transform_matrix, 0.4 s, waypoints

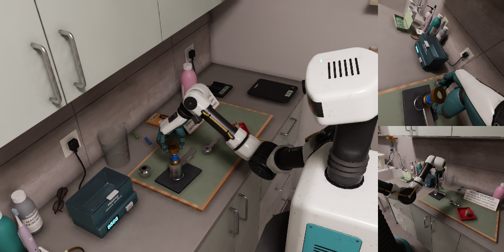R 569 -325 169, 1 0 -100, 83 56 1, 33, tips 15 20 124, 24 69 126, 6 68 125, -10 42 56, -22 41 51. Base. Camera -8 564 1022, 40 -71 -59, -89 -45 -7
matrix: -0.563 0.827 0.006 0.569 0.827 0.563 0.003 -0.325 -0.001 0.006 -1.000 0.169; gripper: 0.033; thumb: 0.015 0.020 0.124; index: 0.024 0.069 0.126; middle: 0.006 0.068 0.125; ring: -0.010 0.042 0.056; little: -0.022 0.041 0.051
base: 0.000 0.000 0.000

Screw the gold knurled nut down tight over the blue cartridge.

matrix: -0.563 0.827 0.005 0.568 0.827 0.563 0.003 -0.326 -0.001 0.006 -1.000 0.158; gripper: 0.019; thumb: 0.017 0.041 0.119; index: 0.023 0.058 0.123; middle: 0.006 0.060 0.122; little: -0.021 0.041 0.052
